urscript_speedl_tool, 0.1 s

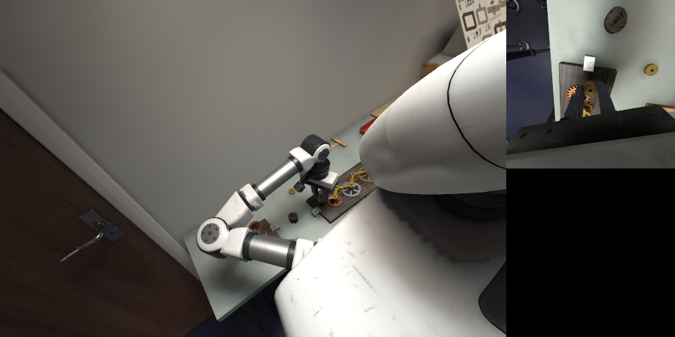R 64 677 505, 1 100 0, -79 1 61, 24. Base. Camera 746, -18 68 71, 97 26 0

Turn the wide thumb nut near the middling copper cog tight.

speedl(in_tool([0.000, 0.000, 0.000, -0.01, 0.01, 0.18]), a=5)
rq_move(164)
set_base([0.000, 0.000, 0.00])
